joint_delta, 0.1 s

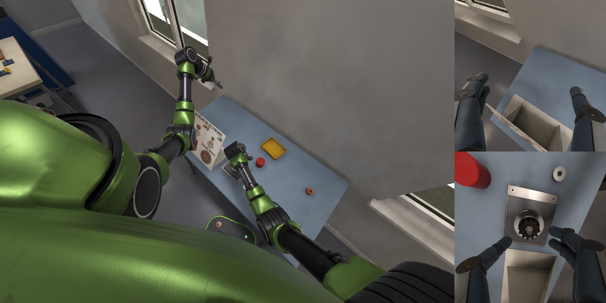R joints -45 17 74 -31 -69 -123, 490 121 980, -4 0 -100, -99 11 4, 59, tips 0 -39 145, 12 37 146, -12 38 147. L joints 21 42 77 38 -97 67, 771 416 1261, 57 21 -80, 5 -97 -22, 126, tips 0 75 145, 12 -74 147, -12 -74 147. Torso joints 841. Camera 96 28 1829, 45 18 -88, 38 -93 0

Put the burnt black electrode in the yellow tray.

R500503466491527521490t500504500i500497500m500497500
